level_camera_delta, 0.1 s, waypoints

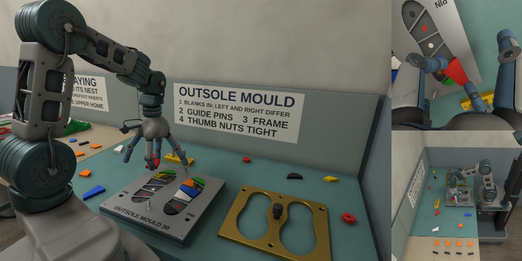R -135 364 709, -1 100 1, 9 -1 100, 48, tips 0 -34 157, 99 0 155, 0 33 157, -102 0 155. Base. Camera 450, 0 34 94, 100 0 0

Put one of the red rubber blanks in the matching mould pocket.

R526500455500462499485t500506498i499500501m500489496r499500499 B500500500
